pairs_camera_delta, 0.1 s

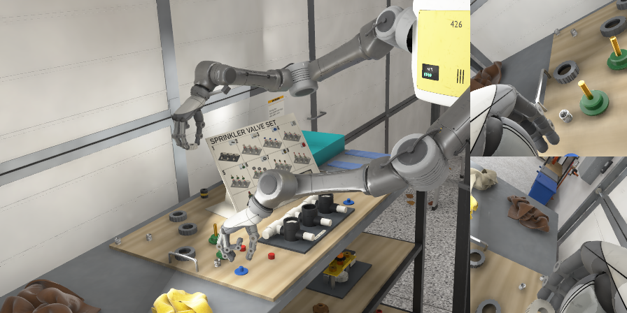R -140 -43 1689, 7 95 30, -76 24 -60, 30, tips 15 26 134, 26 72 136, 6 71 135, -11 46 60. L 13 261 1414, 7 95 30, 98 -1 -19, 29, tips 15 -28 134, 26 -72 135, 7 -73 135, -11 -43 72. Base. Camera 741, -7 -95 -30

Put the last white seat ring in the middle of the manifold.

R: position x=+19 y=+14 z=-16 rotation rx=+0.1 ry=+3.1 rz=+0.9 grip=-15 thumb thumb_x=-1 thumb_y=+11 thumb_z=-2 index index_x=-1 index_y=-7 index_z=-2 middle middle_x=+0 middle_y=-4 middle_z=-1 ring ring_x=+0 ring_y=+0 ring_z=+0 | L: position x=+0 y=+0 z=+0 grip=+1 thumb thumb_x=+0 thumb_y=+0 thumb_z=+0 middle middle_x=+0 middle_y=+0 middle_z=-1 ring ring_x=+0 ring_y=+0 ring_z=+0 | base forward=+0 left=+0 turn_left=+0.0
